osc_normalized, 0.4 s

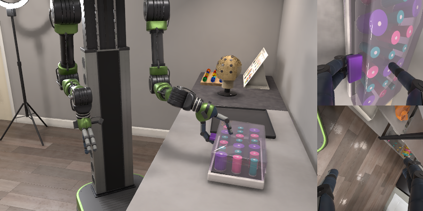R 335 -219 32, 49 0 -87, 87 0 49, 126, tips 0 -75 146, 12 74 147, -12 74 147. L 603 268 115, 37 40 -84, 56 62 55, 66, tips 0 46 145, 12 -37 146, -12 -38 146. Base. Camera 1506 -439 636, -85 40 -33, 43 90 0

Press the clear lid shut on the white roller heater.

[0.000, 0.000, 0.000, 0.000, 0.000, 0.000, -1.00, 0.000, 0.000, 0.000, 0.000, 0.000, 0.000, 0.000, 0.000, 0.000, -0.005, -0.007, -0.021, 0.025, -0.018, 0.000, -0.04, 0.000, -0.006, 0.000, 0.000, -0.019, 0.001, 0.000, -0.020, 0.000, 0.000, 0.000, 0.000]
